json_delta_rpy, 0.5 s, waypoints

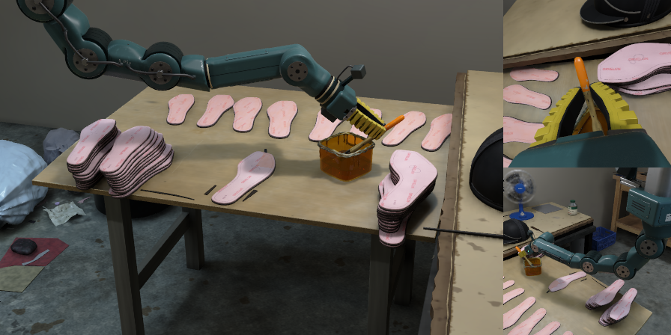R 573 419 700, 61 48 -63, 61 -79 -1, 12. Base. Camera 1444 -904 1404, -62 65 -45, 73 68 -3

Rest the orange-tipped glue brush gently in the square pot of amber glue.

{"arm": {"position": {"x": -0.5, "y": -0.9, "z": -1.7}, "rotation": {"roll": -0.1, "pitch": 0.1, "yaw": 0.0}, "grip": 0.32}, "base": {"forward": 0.1, "left": -0.1, "turn_left": 0.0}}
